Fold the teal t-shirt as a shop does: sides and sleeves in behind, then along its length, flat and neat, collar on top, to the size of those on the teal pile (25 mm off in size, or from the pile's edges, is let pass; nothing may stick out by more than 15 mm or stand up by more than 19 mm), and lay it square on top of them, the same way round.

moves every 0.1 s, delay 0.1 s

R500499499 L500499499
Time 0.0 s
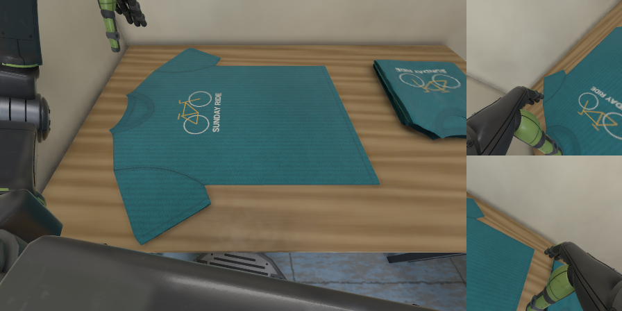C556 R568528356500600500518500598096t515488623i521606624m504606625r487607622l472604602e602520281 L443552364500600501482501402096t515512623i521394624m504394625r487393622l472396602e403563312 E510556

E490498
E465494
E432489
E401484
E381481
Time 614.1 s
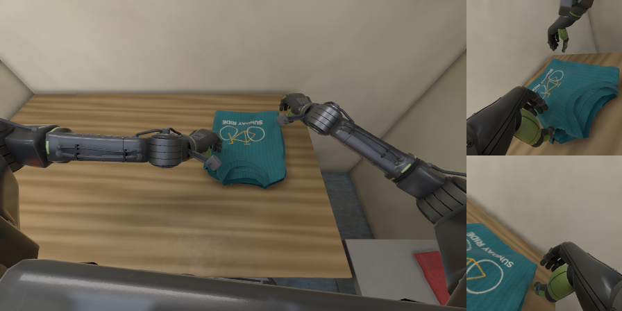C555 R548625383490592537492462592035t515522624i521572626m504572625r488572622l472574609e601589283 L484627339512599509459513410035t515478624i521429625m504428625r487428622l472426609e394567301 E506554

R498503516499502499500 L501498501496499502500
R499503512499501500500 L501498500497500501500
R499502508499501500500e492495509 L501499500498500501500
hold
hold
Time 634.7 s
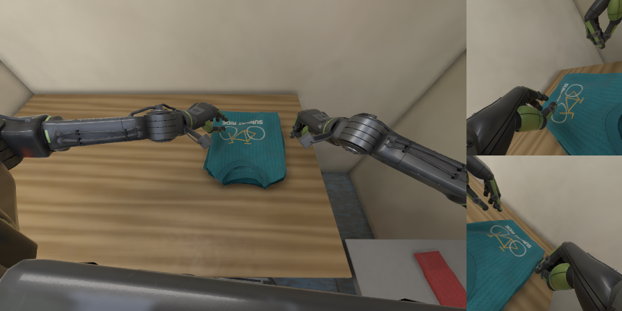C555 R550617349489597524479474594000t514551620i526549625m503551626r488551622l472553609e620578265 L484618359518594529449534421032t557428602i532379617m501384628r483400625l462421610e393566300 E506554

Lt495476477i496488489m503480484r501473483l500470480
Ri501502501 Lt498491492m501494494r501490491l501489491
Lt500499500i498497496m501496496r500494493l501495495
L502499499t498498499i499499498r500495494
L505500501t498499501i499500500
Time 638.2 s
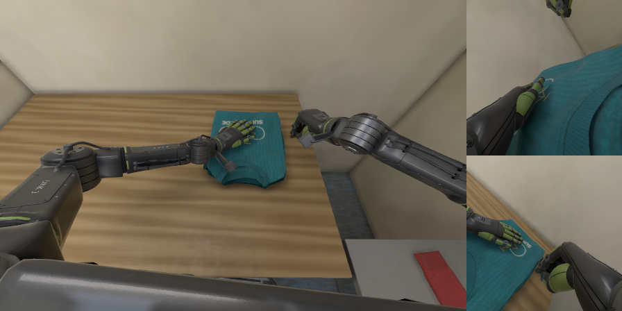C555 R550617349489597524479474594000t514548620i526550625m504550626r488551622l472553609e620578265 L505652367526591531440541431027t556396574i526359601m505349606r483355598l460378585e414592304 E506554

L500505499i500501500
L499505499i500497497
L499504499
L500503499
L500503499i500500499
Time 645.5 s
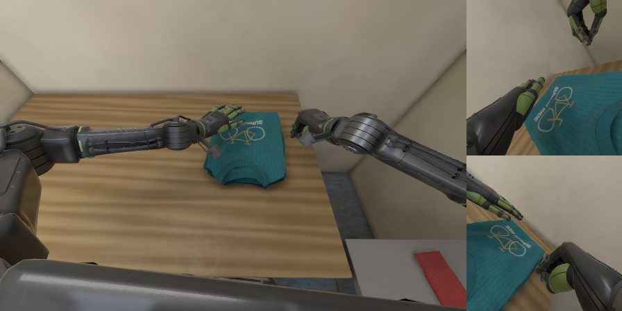C555 R550616349489597524479474594000t514547620i525549625m503550626r488551622l472553609e620578265 L492626361522593529444537426030t555396575i526357597m504347602r483358601l460377585e397572302 E506554

Rm500500499 L485486490498497501500
L485487490499497501500
Rt496496501 L486490491499497501500e490489494
L488493493499497501500
L491495494499498501500
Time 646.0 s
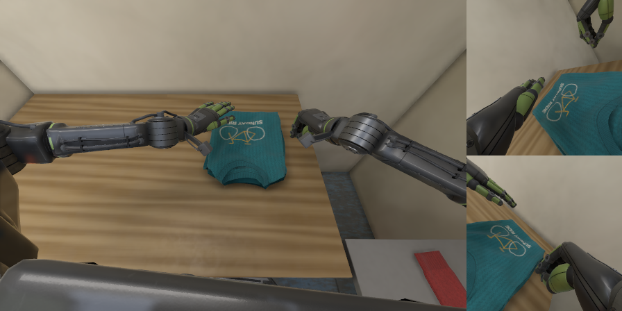C555 R550616349489597524479474594000t514547620i525549625m503550625r488551622l472553609e620578265 L484620356519594528448534422030t555396575i526357597m504347602r483358601l460377585e391567299 E506554

L494496495
L496497497
hold
hold
L501500496500499500500
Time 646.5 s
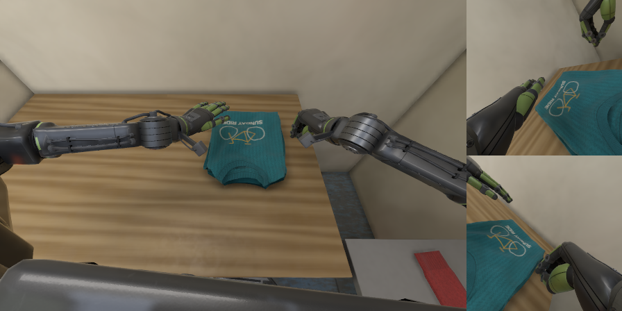C555 R550616349489597524479474594000t514547620i525549625m503550625r488551622l472553609e620578265 L482619355518594528449533421030t555396575i526357597m504347602r483358601l460377585e390566297 E506554

Ri499498499 L501501492
L500502487500498500500
L500504482501497499500
L501507479501496499500
L501510477501496500500
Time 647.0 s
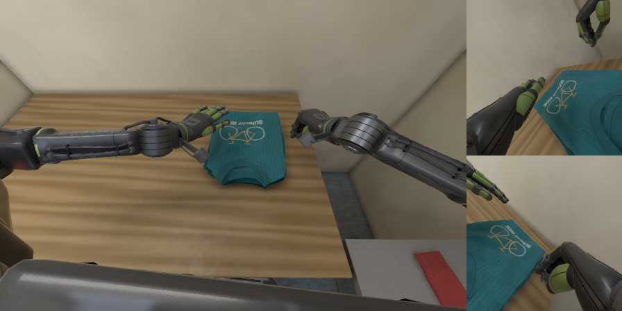C555 R550616349489597524479474594000t514547620i525549625m503550625r488551622l472553609e620578265 L482621349518594529452534419030t555396575i526357597m504347602r483358601l460377585e389570295 E506554

L501511477501496500500
L502512479501495500500
L502513481501495499500
L503514482501496499500e505514499
L502515483501496500500e507513500
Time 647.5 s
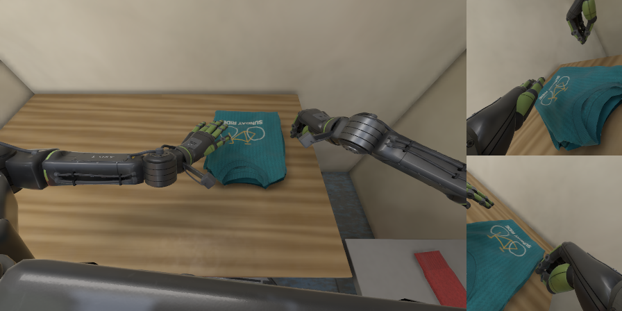C555 R550616349489597524479474594000t514547620i525549625m503550625r488551622l472553609e620578266 L482628338516593532460536416030t555396575i526357597m504347602r483358601l460377585e390579293 E506554

L502516485501496500500
L503517487501496500500
L503519489501496500500
L504521490500497500500
L504522491500497500500
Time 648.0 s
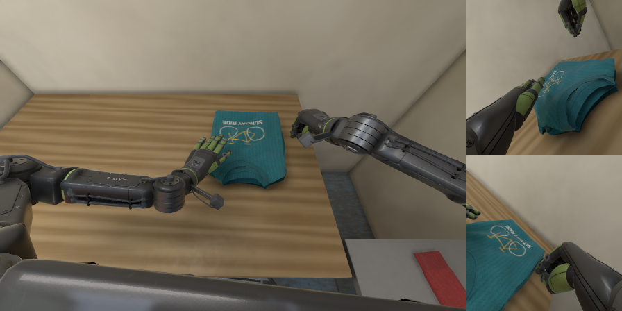C555 R550617349489597524479474594000t514547620i525549625m503550625r488551622l472553609e620578266 L484638331514593535467537413030t555396575i526357597m504347602r483358601l460377585e394588292 E506554

L504520493500497500500
L504518494500498500500e509511501
L503513496
L502508498500499500500
L500504499
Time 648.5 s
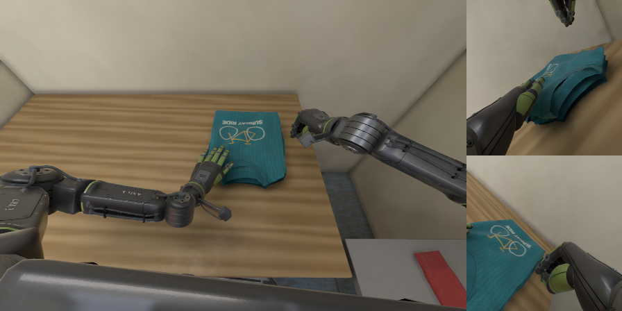C555 R550616349489597524479474594000t514547620i525549625m503550625r488551622l472553609e620578266 L486648328512593535470537412030t555396575i526357597m504347602r483358601l460377585e398594292 E506554

hold
hold
hold
L499501499
L499504499
L499505499501500500500
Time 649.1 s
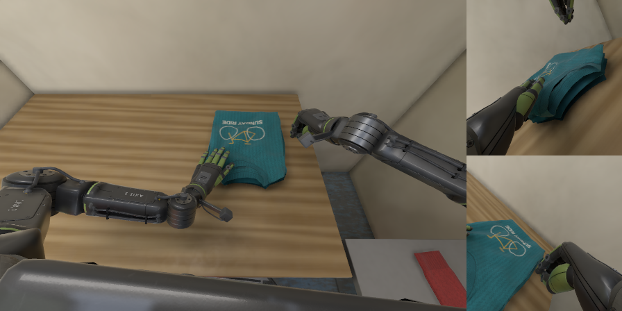C555 R550616349489597524479474594000t514547620i525549625m503550625r488551622l472553609e620578266 L486649329512593535470537412030t555396575i526357597m504347602r483358601l460377585e398595291 E506554

L499505499
L499505499
L500505499
L500505499
L500504499
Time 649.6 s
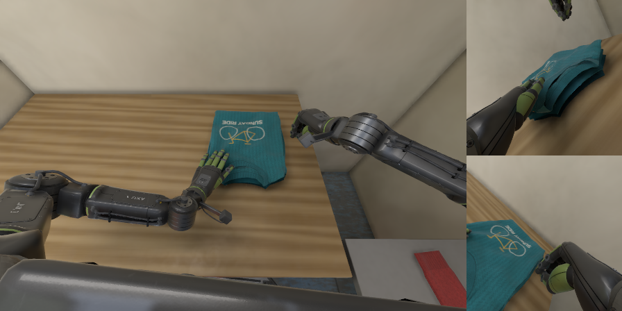C555 R550616349489597524479474594000t514547620i525549625m503550625r488551622l472553609e620578266 L486652329512593536470538412030t555396575i526357597m504347602r483358601l460377585e399596290 E506554

L500504499
L500505499
Rm500500501 L500505499
L500504499
Rt496496500 L499504499
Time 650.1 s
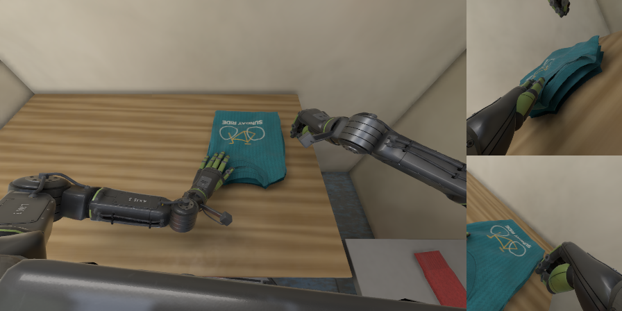C555 R550616349489597524479474594000t514547620i525549625m503550626r488551622l472553609e620578266 L486656328512593536470538412030t555396575i526357597m504347602r483358601l460377585e399598290 E506554

Rm500501500 L499504499
L500504499
Rt496497501m500501500 L500503499
Lr499497495
L499501500m500500501
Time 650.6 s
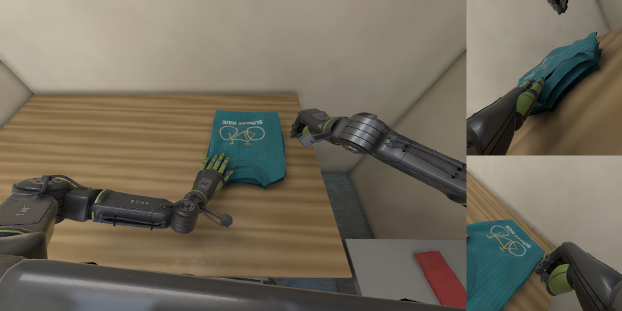C555 R550616349489597524479474594000t513546619i525548625m503550625r488551622l472553609e620578266 L486658328512592536470538412030t555396575i526357596m505346601r483357601l460377585e400598289 E506554

Lr499496494
Ri499499500 Lr500496494
Lm500502502r500496493
Lr500497494
L500500499r499497493
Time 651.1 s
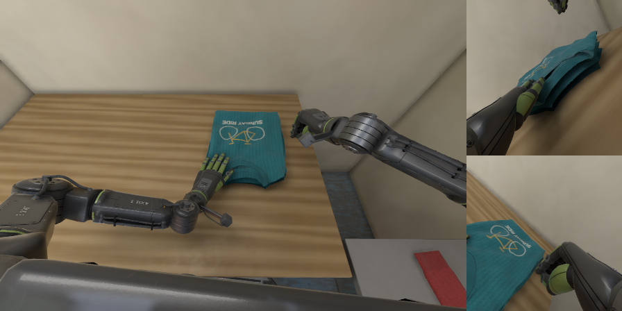C555 R550616349489597524479474594000t513546619i524549625m503550626r488551622l472553609e620578266 L486658329512592536470538412030t555396575i526357596m505346602r483355597l460377585e400599289 E506554

L500501499r500498497
L500502499m499501501r500501501
L499502499i501500500r500502504
L499502499i501500501m499502502
Rt497498501m500499499 L499502499
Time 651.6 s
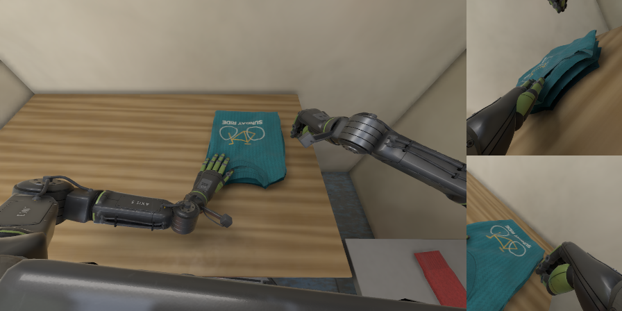C555 R550616349489597524479474594000t513545620i524548625m503550626r488551622l472553609e620578266 L486659329512592536470538412031t555396575i527356596m504346601r482354597l460377585e400599289 E506554

L500502499r500501501e502498503
L500502499
Rm501499500 L499502500m500503504
Ri499498499 L499503499i500502501
Li500502502r500501500
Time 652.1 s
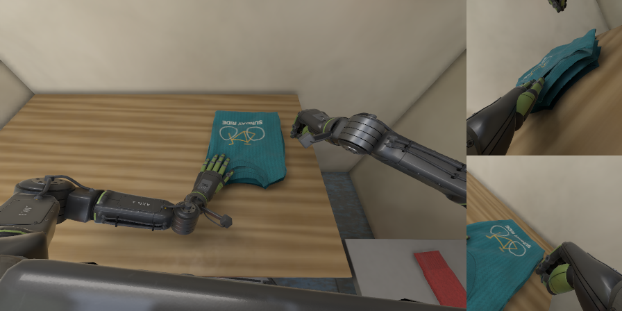C555 R550617349489597524479474594000t512545620i524548625m503551626r488551622l472553609e620578266 L486660329512592537470539413031t555396575i527356596m504345601r482354597l460377585e400599289 E506554

Lm500504504r501502501
Rm500499499
hold
Li500502502m499504505r500501501
Lr500501502
L499498498
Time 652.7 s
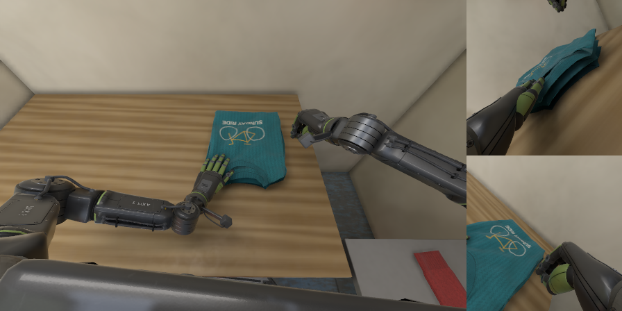C555 R550617349489597524479474594000t512545620i523548624m503551626r488551622l472553609e620578266 L486660329512592537470539413030t555396575i527356596m504346601r483355597l460377585e400599289 E506554

L499494499
L499489499m500504504
Rt498498500 L500484499
L500480500498500500500i500499500r500499499
L499478501498499501500i500499499m500498498
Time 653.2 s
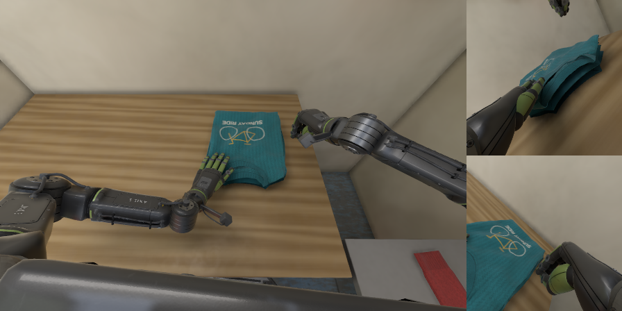C555 R550617349489597524479474594000t512545620i523548624m503551626r488551622l472553609e620578266 L486654329512593535470537412028t555396575i527357598m504350606r483356598l460377585e399596290 E506554

L497478501497498501500m500497497e497488508
L494479502496498501500i500499498m500497497
L492481504495497501500i500498497
L490483506494497502500
L490484506494498502500
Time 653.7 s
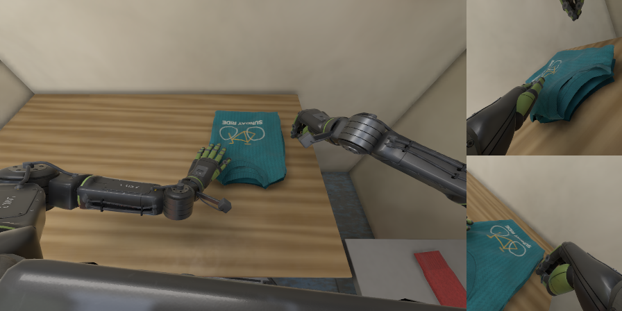C555 R550617349489597524479474594000t512545620i523548624m503550626r488551622l472553609e620578266 L482643330508596528473529408029t555396575i527359600m504347602r483355597l460377585e396590293 E506554

L489484506495497501500
L490485507496497501500
L490486509496498501500
L490487510496498501500
L489487512496497501500e496484504
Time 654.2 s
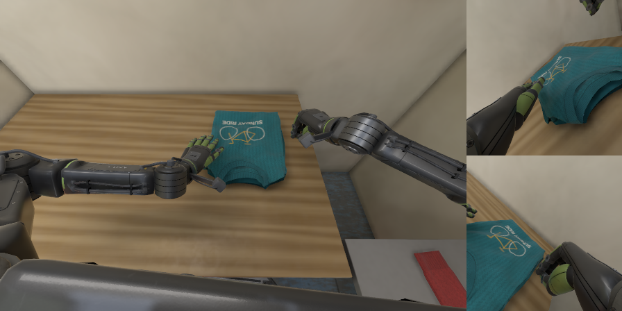C555 R550617349489597524479474594000t512545620i523548624m503550626r488551622l472553609e620578266 L477636335505598519477520405029t555396575i526359600m504347602r483355597l460377585e393582294 E506554

L489487513496497501500
L489488515496498501500
L489489516496498501500
L489490516496498501500
L491492514497498501500
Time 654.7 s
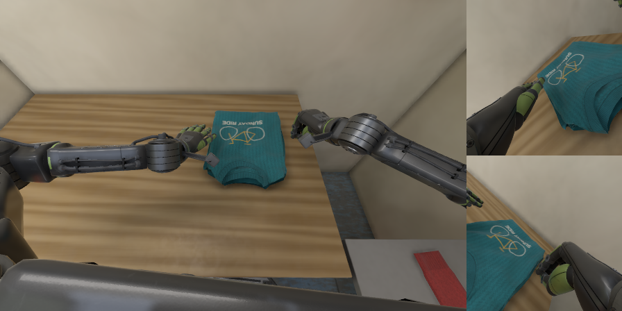C555 R550617349489597524479474594000t512545620i523548624m503550626r488551622l472553609e620578265 L471630343503599512481512403029t555396575i526359600m504347602r483355597l460377585e391575296 E506554

L493494512498498501500
L495496508498499501500
L496496505
L498497502
L499499500
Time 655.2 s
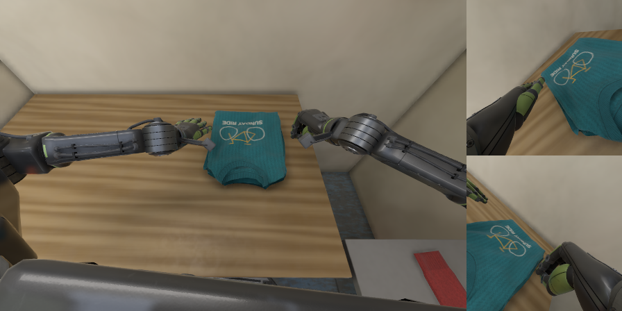C555 R550617349489597524479474594000t512545620i523548624m503550626r488551622l472553609e620578265 L468628347501600509483509402029t555396575i526359600m504347602r483355597l460377585e391573296 E506554

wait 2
Lt503502501i500498498
Lt518518511i498507507m500506506r500502502
Lt522546529i496521517m500521516r502510510l502503504
Lt500574543i495531521m500531519r503520517l505505507
Lt457588539i497522514m500530514r504526517l508511512
